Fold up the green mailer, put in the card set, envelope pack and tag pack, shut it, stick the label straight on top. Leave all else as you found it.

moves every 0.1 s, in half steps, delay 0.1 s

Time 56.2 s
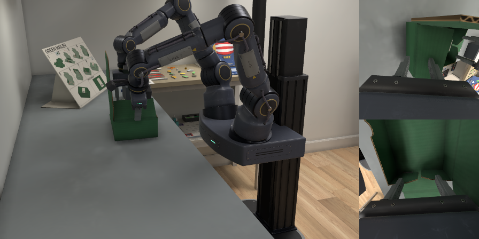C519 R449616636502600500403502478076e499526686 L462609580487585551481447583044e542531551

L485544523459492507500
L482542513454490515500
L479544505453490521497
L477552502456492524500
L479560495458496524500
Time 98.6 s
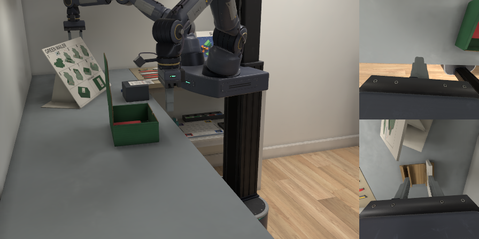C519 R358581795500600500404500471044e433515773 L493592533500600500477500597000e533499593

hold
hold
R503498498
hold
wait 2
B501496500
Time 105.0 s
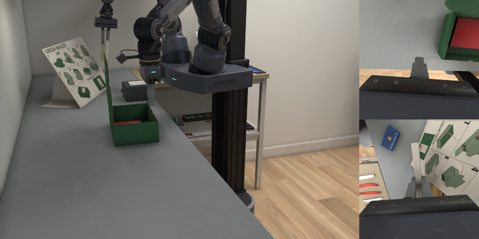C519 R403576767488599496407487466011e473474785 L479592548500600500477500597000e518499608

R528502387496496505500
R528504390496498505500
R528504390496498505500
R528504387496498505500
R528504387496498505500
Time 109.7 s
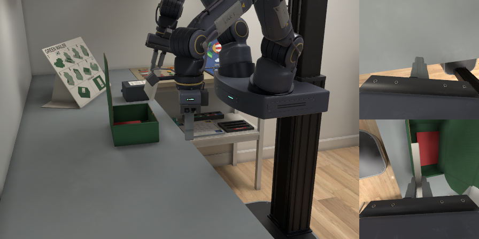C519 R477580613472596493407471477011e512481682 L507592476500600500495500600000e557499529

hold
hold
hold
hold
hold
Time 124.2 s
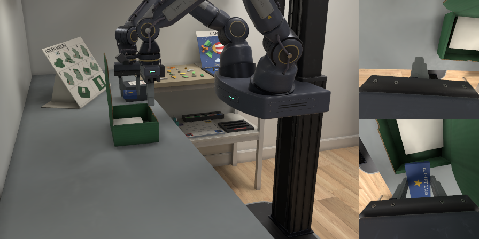C519 R452607627500600500401500486051e489503683 L478592549500600500477500597000e542488555

R518502387498488501500
R518502394498488501500
R513500435
R505498479
hold
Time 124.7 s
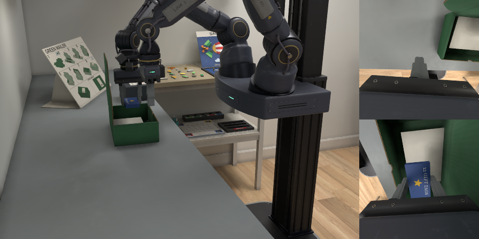C519 R455607604500600500403500477051e487510665 L478592549500600500477500597000e542488555

hold
hold
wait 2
R501500504
hold
hold
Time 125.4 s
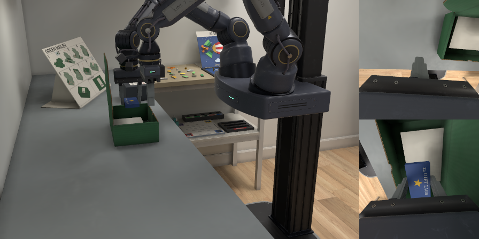C519 R455607604500600500403500477051e487509665 L478592549500600500477500597000e542488555

hold
R508524480500498500500
R511552460
R512568462
R507562478
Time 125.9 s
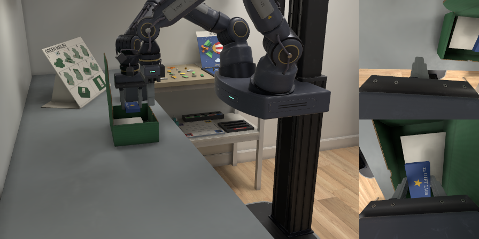C519 R456613600500600500403500477051e486513661 L478592549500600500477500597000e542488555

R504546492
R502528499
R501514502
R502508503500500500519
hold
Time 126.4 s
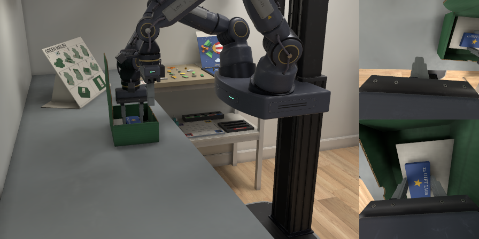C519 R457624597500600500403500477051e484520656 L478592549500600500477500597000e542488555

hold
hold
hold
hold
hold
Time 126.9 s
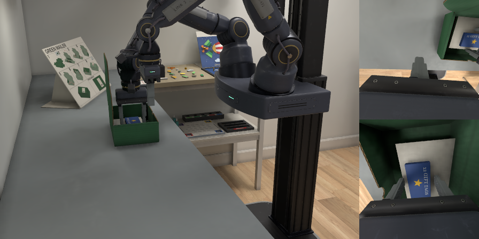C519 R457625597500600500403500477070e484520656 L478592549500600500477500597000e542488555

hold
R501450502 L489490505503526508533
R501406504497500500463e512454531 L476482507506552513500
R496394525488500496500 L471478508508562514500
R491414553477500495500 L470480509509562516500
R485438576464500491500 L469480512509562516500
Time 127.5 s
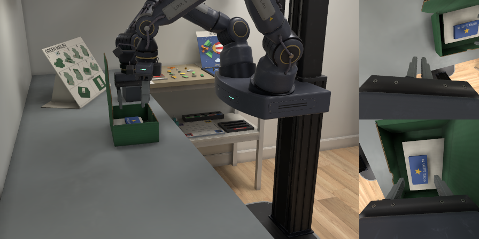C519 R456607600501600494403500477063e486512663 L473589550493600506512495599016e544489551

R483454590455500488500 L471478511509562516500
R479460595452500487500 L471478511509562513500
R479460598450500489500 L471478511510562515500
R476460595450500489500 L470480509509562516500
R470460592452500487500 L469480508509562516500
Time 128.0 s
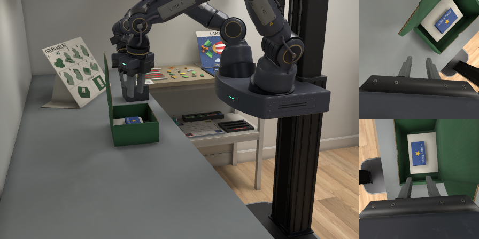C519 R451595624510588454403499477033e489509703 L465584552487597521565492576033e544493543

R450462575458500488500 L466480507509562516500
R426466557463500489500 L461480503509562516500
R406478523473500492500 L441482495508556514500
R400490497485500496500 L425486487507546510500
R436496486 L447492491505528507500
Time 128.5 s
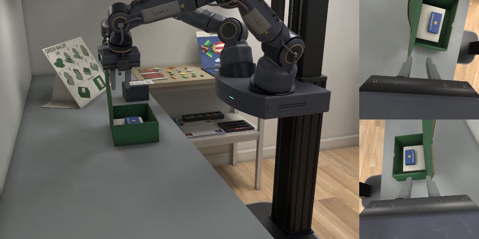C519 R432587639517568428403500477033e489525722 L452579553490593535595499531033e537504537

R480498492
R504496499500500500500
hold
hold
hold
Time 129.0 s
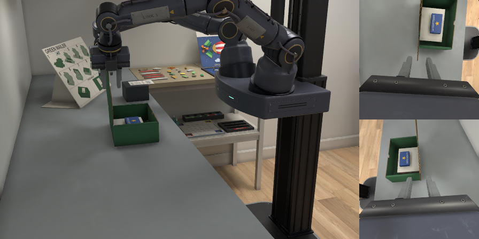C519 R427587638517567428403500477033e484530717 L447578552491593537597500523033e530511539

R502500499
R507514483500500500494 L500518507500500500494
R515540455e488526486 L495554521
R516548447500502500500 L494568526
R512530465 L497544517
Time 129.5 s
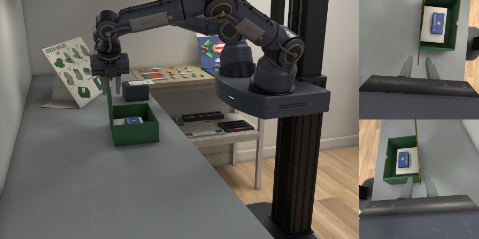C519 R428592632518567428403500477027e483533715 L446586555491593537597500523027e529513539

R507510485501500502494 L502516506498500501494
R505502497 L504504502
R502500499500500500494 L503500500500500500494
hold
R503498500500500500495 L503498500500500500495
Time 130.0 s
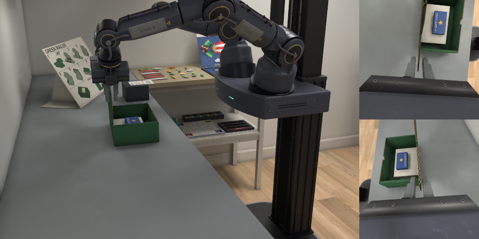C519 R429595628517567428403500477015e482534714 L446590556491593536597500523015e528515539

hold
R503498500500500500497 L503498500500500500497
hold
R502498499500500500497 L501498502500500500497
hold
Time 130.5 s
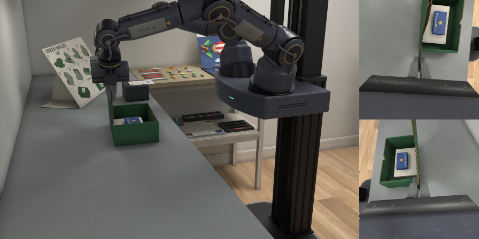C519 R429595628517567428403500477003e482535714 L446590556491593536597500523003e527515539

R507498500500514500500 L507498503500488500500
R516498501500538500500 L516498506501464502500
R524498503500556500500 L524498510501444502500
R527498500500560500504 L524498513500438500504
R524498495500560500500 L520498515500438500500
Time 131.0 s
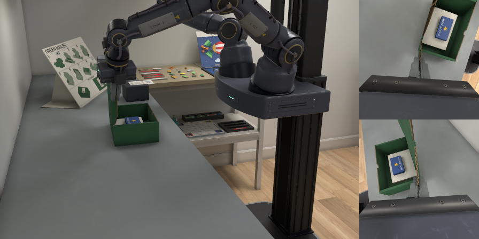C519 R432595629495567426400500507002e487527721 L449590558481593532587500550002e533508538

R521498492502560499500 L519498516500440500500
R522500489502560499500 L517498517500440500500
R522500487500560500500 L517500520500438500500
R524500485500560500500 L515500521500438503500
R522502482498558501500 L513500522500440503500
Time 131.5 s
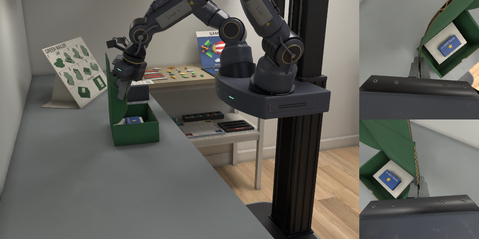C519 R438595627455566440419500559002e495505713 L454590562466592517546501589002e540495546

R521502481498560501500e513444366 L510502525500440503500
R518502480497558502500 L508502526501440504500
R518506480495556506500 L511506526500442507500
R521508481494554512500 L514510527500444514500
R524516485490544524500 L520520525500456524500
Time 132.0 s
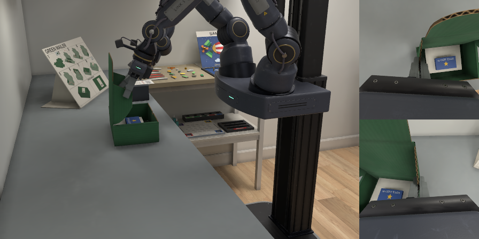C519 R442596623426561472463499593002e498492680 L456590568456590495492501600002e540485568

R527526493488528538500 L529530521496472540500
R527532500489508547500 L536538513491490546500
R525534504491494550500 L533540506485504548500
R522530504494488543500 L529534499483508542520
R514516500497492524500 L518518497491506521500
